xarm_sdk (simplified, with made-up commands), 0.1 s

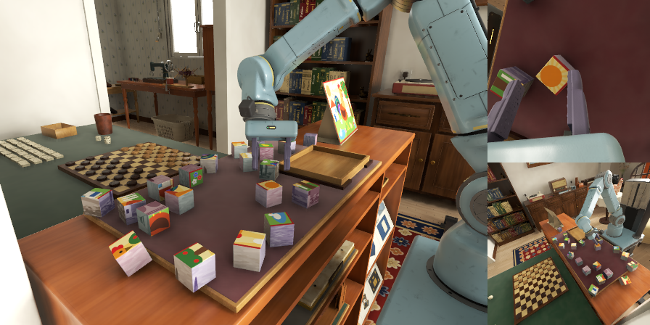R 456 164 96, -30 43 -85, 83 56 -1, 52. Base. Camera 123 633 309, 58 -74 -34, -78 -62 0
arm.set_servo_cartesian([455.9, 163.8, 96.3, -179.3, -31.3, 123.7])
arm.set_gripper_position(612)
base.move(0.0, 0.0, 0.0)

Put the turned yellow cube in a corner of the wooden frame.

arm.set_servo_cartesian([457.0, 158.5, 96.4, -179.2, -20.9, 105.9])
